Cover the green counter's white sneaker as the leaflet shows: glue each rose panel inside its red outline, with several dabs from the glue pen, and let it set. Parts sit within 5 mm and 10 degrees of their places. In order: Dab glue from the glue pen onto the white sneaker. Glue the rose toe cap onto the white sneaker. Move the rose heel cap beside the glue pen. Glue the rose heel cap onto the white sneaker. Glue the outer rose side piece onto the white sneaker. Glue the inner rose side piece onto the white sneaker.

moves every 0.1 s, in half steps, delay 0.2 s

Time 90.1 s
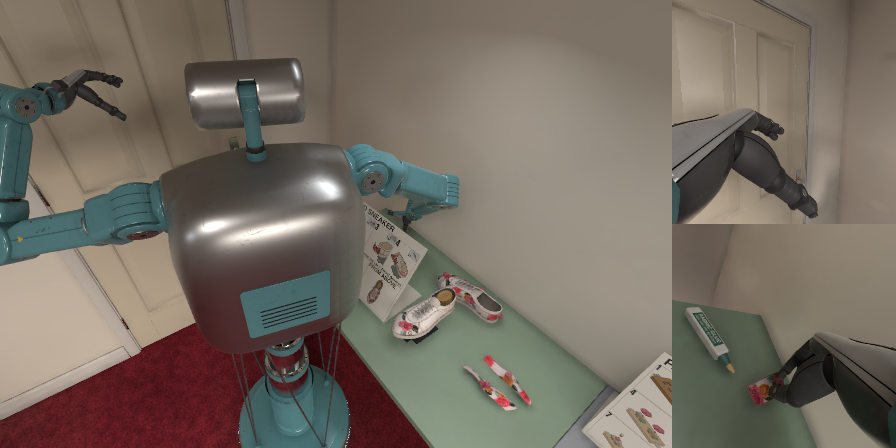C541 R578745532496600504530498595004t515534625i516561626m506544569e579645456 L366586468561559553534541415096t515512623i521394624m504394625e333629383

R500510500
hold
hold
hold
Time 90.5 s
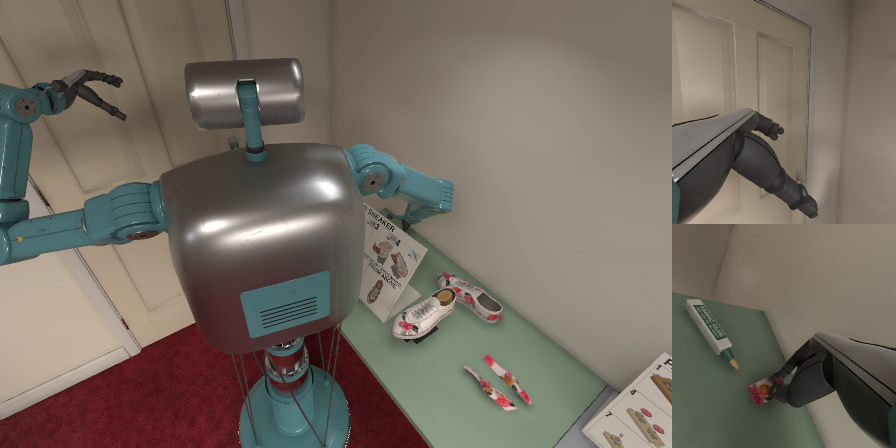C541 R578749532496600504529497596004t515534625i516561626m506544569e576649457 L366586468561559553534541415096t515512623i521394624m504394625e333629383

Rt500502499i500497499m500500499
Rt499500500i500499500m500499500
Rt500499500i500501500m500500501
Rt500499500i500502500m500500501
Rt501498500i500503500
Rt501497500i500503500m500500499
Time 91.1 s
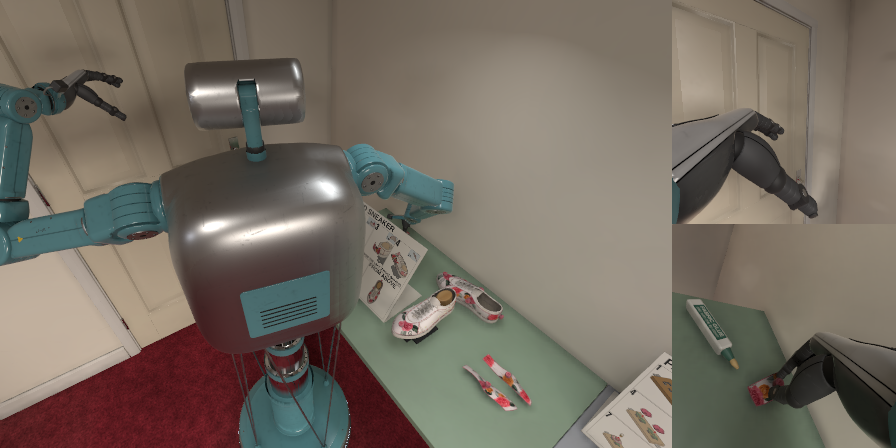C541 R578749532496600504529497596006t515532625i516562626m506544570e576649457 L366586468561559553534541415096t515512623i521394624m504394625e333629383

Rt500495500i499504500m500500501
Rt500497500i500502500m500500502
Rm500499503
Rm500500502
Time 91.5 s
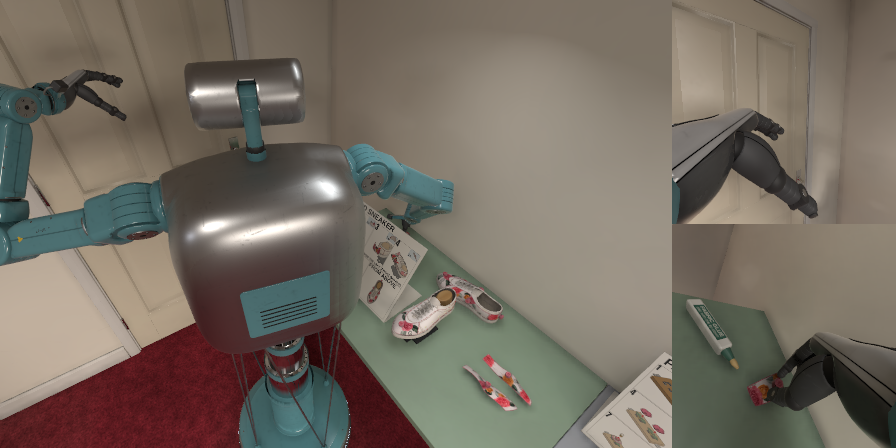C541 R578749532496600504529497596011t515528625i515566626m506544570e576649457 L366586468561559553534541415096t515512623i521394624m504394625e333629383

Rm500500502
Ri499500499
hold
Rm500500501
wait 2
R498482500
R498458501500498498500
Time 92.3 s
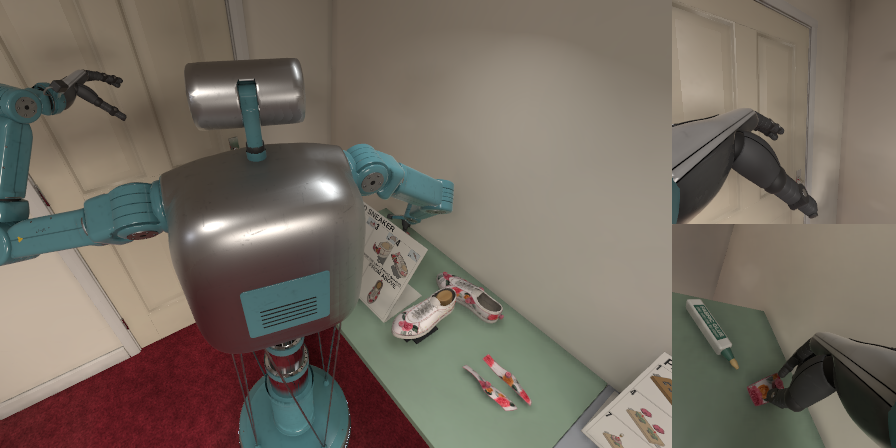C541 R578749532496600504529497596012t515528625i515566625m506543574e576649457 L366586468561559553534541415096t515512623i521394624m504394625e333629383

R490434508501490494500
R480420516502480490500
R472408522504472484500
R468402521504468483500
